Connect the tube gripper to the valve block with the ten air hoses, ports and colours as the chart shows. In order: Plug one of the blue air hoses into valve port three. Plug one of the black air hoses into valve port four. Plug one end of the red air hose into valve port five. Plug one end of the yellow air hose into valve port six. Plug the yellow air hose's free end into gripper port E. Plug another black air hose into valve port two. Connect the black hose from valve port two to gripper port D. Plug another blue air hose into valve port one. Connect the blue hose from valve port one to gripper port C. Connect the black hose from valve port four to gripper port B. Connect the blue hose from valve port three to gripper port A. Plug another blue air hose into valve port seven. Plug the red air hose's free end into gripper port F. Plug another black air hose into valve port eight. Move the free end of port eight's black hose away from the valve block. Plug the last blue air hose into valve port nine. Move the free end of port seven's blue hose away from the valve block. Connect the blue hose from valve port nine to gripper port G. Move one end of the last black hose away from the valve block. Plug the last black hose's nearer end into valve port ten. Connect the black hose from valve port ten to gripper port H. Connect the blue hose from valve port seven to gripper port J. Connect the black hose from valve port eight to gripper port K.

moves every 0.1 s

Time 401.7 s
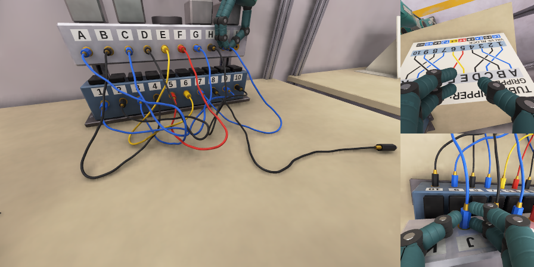C535 R519507361475596491416474452007t500485644i512509646m488508647e576447305 L383460221500600500400500494026t500522646i512479647m488479647e385436155 E480535

hold
hold
R498498507
R499499503
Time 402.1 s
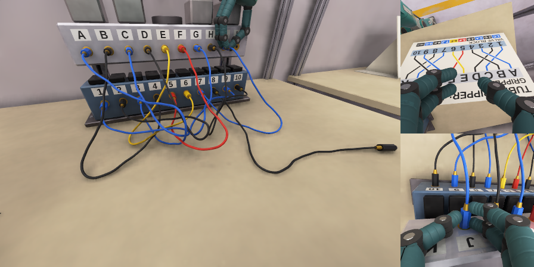C535 R519507360475596492416474453007t500485644i512509646m488509647e577447305 L383460221500600500400500494026t500522646i512479647m488479647e385436155 E480535

R500500499502501501500
R501500497t500516493m500485493
R501500497t500512495i500492496m500491495
Rt500503499i500502499m500502498
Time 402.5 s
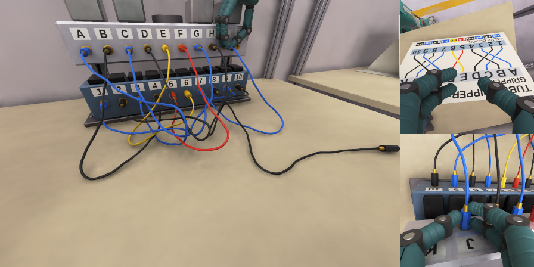C535 R520507359474596494416474453007t500484644i512509646m488509646e580446303 L383460222500600500400500494026t500522646i512479647m488479647e385436155 E480535

Rt500497501i500509501m500509500
Rt500496501i500510501m500510500
Rt500495501m500509501
Rt500497501m500504501
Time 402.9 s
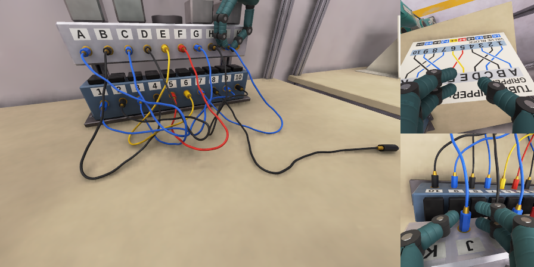C535 R520507359474596494416474453021t500480645i512518647m488519646e581446303 L383460222500600500400500494026t500522646i512479647m488479647e385436155 E480535

Rt500499500i500501500m500501500
hold
Rt500501500m500499500
R500498499
R501494495e504492497
R505489489
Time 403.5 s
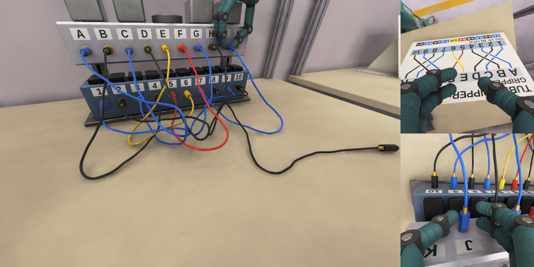C535 R520506358474596494416474453021t500480646i512519647m488519647e581444303 L383460222500600500400500494026t500522646i512479647m488479647e385436155 E480535

R512483480500503500500
R519481473500508499500
R531488472500517498500
R542499474500526497500t500499500m500501500e545486473
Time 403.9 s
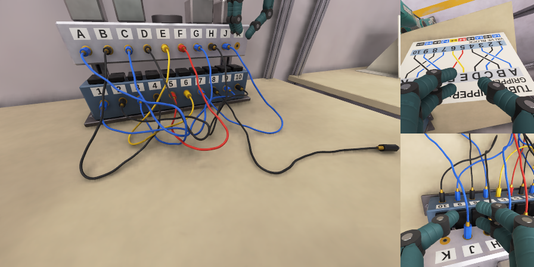C535 R529499348475597498410476465021t500481646i512519647m488519647e596438296 L383460222500600500400500494026t500522646i512479647m488479647e385436155 E480535

R550506475499533496500
R552509476498536495500i500501500
R553511476498537495500t500499500
R553512476497537496500m500501500
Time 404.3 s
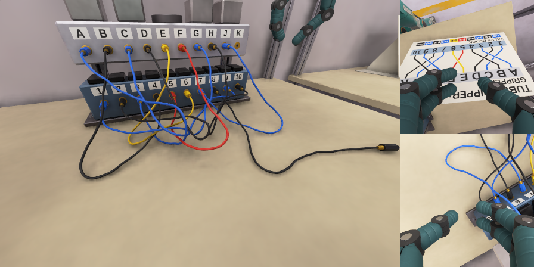C535 R552503338483598508403482516023t500479646i512520647m488519647e616436282 L383460222500600500400500494026t500522646i512479647m488479647e385436155 E480535

R551513474496537496500
R549514473496537496500t500499500i500501500
R546516472496537496500
R543518470495537497500m500501500
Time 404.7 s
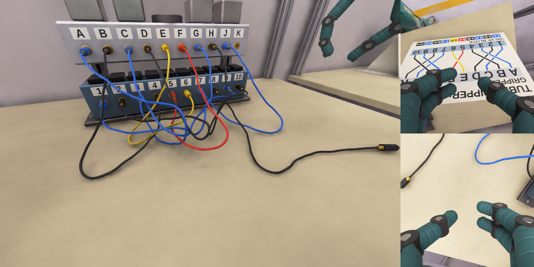C535 R574509326494599510426489566025t500479646i512520647m488520647e629440267 L383460222500600500400500494026t500522646i512479647m488479647e385436155 E480535

R539520466495537498500
R536522463495537499500t500499500i500501500m500501500
R533525462495536499500
R529528464495534499500e514513468
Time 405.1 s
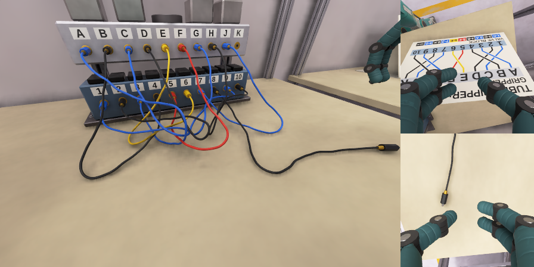C535 R591519310500600504473496596026t500478646i512521647m488521647e638445252 L383460222500600500400500494026t500522646i512479647m488479647e385436155 E480535

R522532472496526500500
R514535482497517500500
R507529491498509500500
R502521498
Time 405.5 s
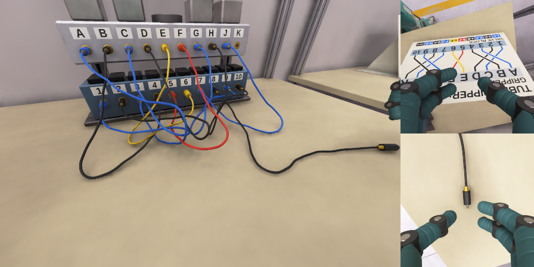C535 R598533301500600500502500600027t500477646i512521647m488521647e640447246 L383460222500600500400500494026t500522646i512479647m488479647e385436155 E480535

R500511500
R500503500
hold
hold
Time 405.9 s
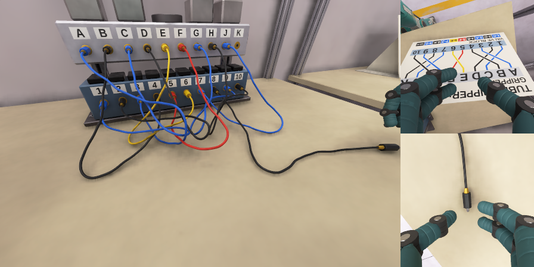C535 R598536301500600500502500600027t500477646i512521647m488521647e640447248 L383460222500600500400500494026t500522646i512479647m488479647e385436155 E480535

R498505500501499499500
R495512500501498498500t500501500i500499500m500499500
R494519500500498497500t500505499i500497499m500497499
R494523500t500503500i500497500m500497500
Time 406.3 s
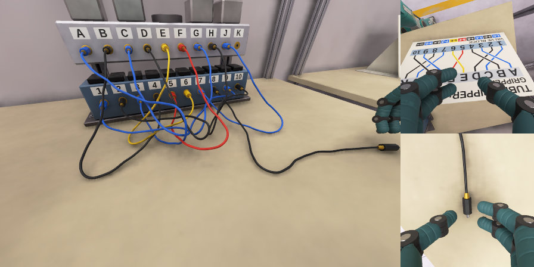C535 R596541301503600500500500600025t500479646i512521647m488520647e638446252 L383460222500600500400500494026t500522646i512479647m488479647e385436155 E480535

R496521500500499499500t500506498i500496499m500496499
R499515500t500501500i500499500m500499500
R500507500t500499500
Rt500498501
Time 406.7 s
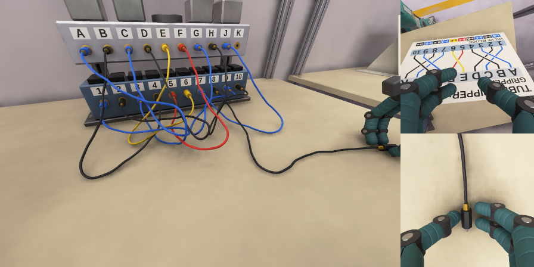C535 R595547302503600501499499600017t500483644i512517645m488517646e637446257 L383460222500600500400500494026t500522646i512479647m488479647e385436155 E480535

Rt500503501i500498501m500496500
hold
hold
Rt500504501i500496501m500496501
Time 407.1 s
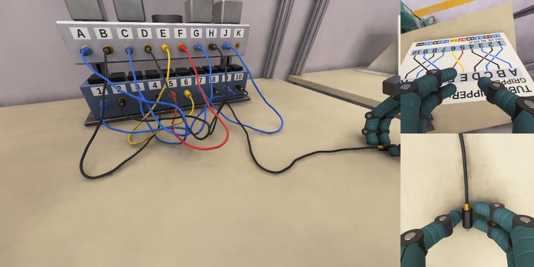C535 R595547302503600501499499600014t500484645i512516646m488514646e637446257 L383460222500600500400500494026t500522646i512479647m488479647e385436155 E480535

Rt500504500
Rt500505500i500496500m500501500
Rt500500499i500495500
Rt500504498i500498499m500496498
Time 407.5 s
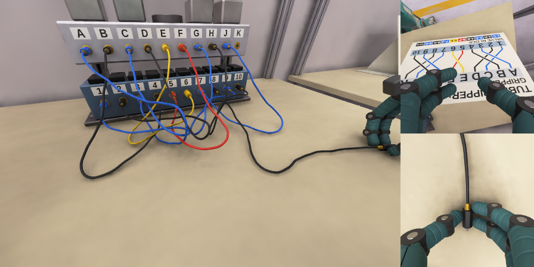C535 R595546302503600500499500600011t500486646i512514647m488514647e637446257 L383460222500600500400500494026t500522646i512479647m488479647e385436155 E480535

Rt500511496i500493498m500489497
Rt500518492i500489496m500485495
Rt500520491i500486495m500485494
R501504499
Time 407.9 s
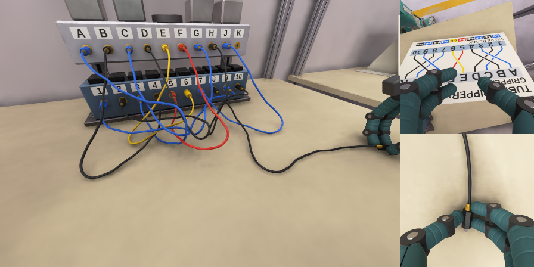C535 R595547302503600501499499600007t500488645i512512646m488511646e637446257 L383460222500600500400500494026t500522646i512479647m488479647e385436155 E480535

Ri500487495m500485494
hold
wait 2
R501495499
R500485500500499499500
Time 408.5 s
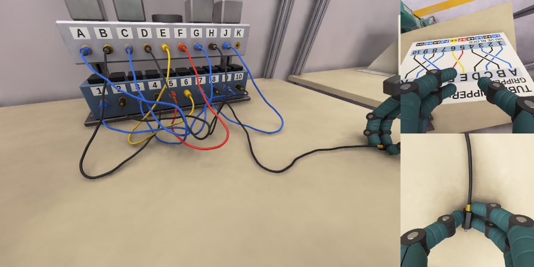C535 R595546301503600500499500600007t500488645i512512646m488512646e637446256 L383460222500600500400500494026t500522646i512479647m488479647e385436155 E480535

R493469506500493500500t500515493i500489496m500487495
R486458511500486500500t500512495i500491497m500489496
R477457518501475500500t500513494i500490496
R469459524501465500500t500515493i500489495m500487494
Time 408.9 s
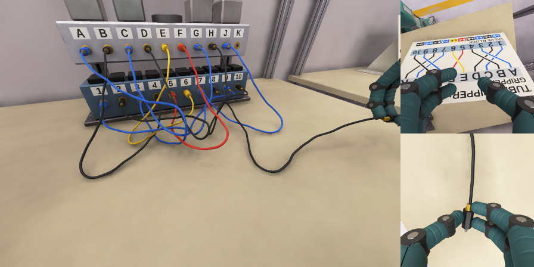C535 R589530306503600503477498597007t500488645i512513646m488512647e637445255 L383460222500600500400500494026t500522646i512479647m488479647e385436155 E480535

R465460528501461501500t500513494i500490496m500488495
R465461529501461501500t500515493i500489495m500487494
R464463530501461501500t500514494i500490496m500488495
R463468530501461501500t500512495i500491497m500489496
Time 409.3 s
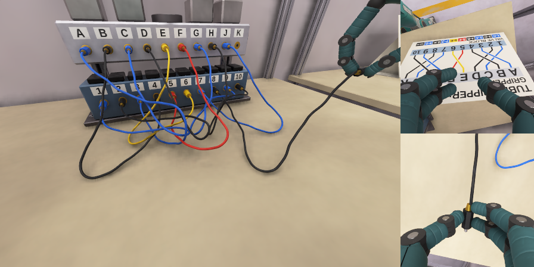C535 R573512318500600505426496567007t500488645i512513646m488512646e630441267 L383460222500600500400500494026t500522646i512479647m488479647e385436155 E480535

R462474531500461501500
R460479533500460502500e468488533
R458486535501460502500e464490533
R458492535501461502500e461495533
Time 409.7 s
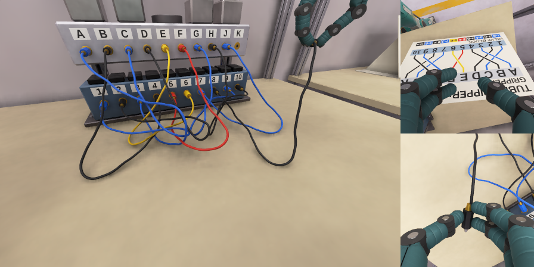C535 R555503332495600504401494514008t500488645i512513646m488512647e615436282 L383460221500600500400500494026t500522646i512479647m488479647e385436155 E480535

R457500537500461502500e457503535
R457502539501464502500t500513494i500490496e454506533
R464509537501473501500e456511529
R474513535501482501500t500515493i500489496m500487495e461513523
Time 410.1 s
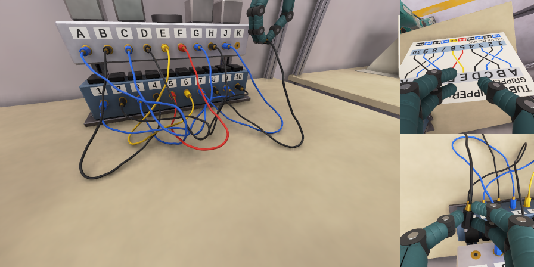C535 R537504348491600500407492463007t500488645i512513646m488512647e596438296 L383460222500600500400500494026t500522646i512479647m488479647e385436155 E480535

R485514528501491501500t500517492i500487495m500486494
R493512519t500518491i500487494m500485493
R498506510501500500500t500515493i500489495m500487494
R500502503t500512495i500491497m500489496
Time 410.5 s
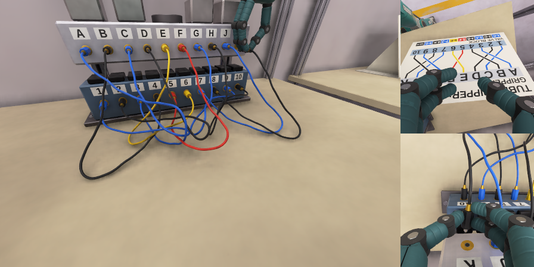C535 R532509357491600499411491455007t500488645i512512646m488511646e586443301 L383460222500600500400500494026t500522646i512479647m488479647e385436155 E480535

R500500500
hold
R500500500i500491496
R499499502500499500500
